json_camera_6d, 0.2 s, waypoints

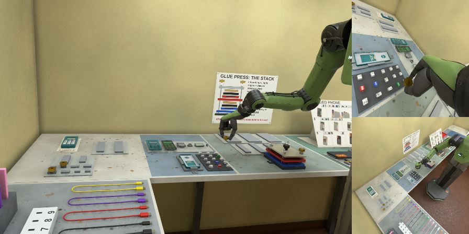R 238 91 1241, -9 97 24, -75 -23 63, 12, tips 15 28 124, 15 65 125, 7 45 65, -10 42 57. Base. Camera 478, 7 -97 -23
{"arm": {"position": [0.238, 0.091, 1.241], "rotation": [-0.660, 0.121, -0.741, -0.745, -0.226, 0.627], "gripper": 0.012, "thumb": [0.015, 0.028, 0.124], "index": [0.015, 0.065, 0.125], "middle": [0.007, 0.045, 0.065], "ring": [-0.010, 0.042, 0.057]}, "base": [0.000, 0.000, 0.000]}

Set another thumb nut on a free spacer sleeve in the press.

{"arm": {"position": [0.238, 0.091, 1.240], "rotation": [-0.660, 0.122, -0.741, -0.745, -0.226, 0.627], "gripper": 0.000, "thumb": [0.015, 0.035, 0.123], "index": [0.016, 0.058, 0.124], "middle": [0.007, 0.045, 0.066], "ring": [-0.010, 0.042, 0.057]}, "base": [-0.056, 0.001, -0.048]}
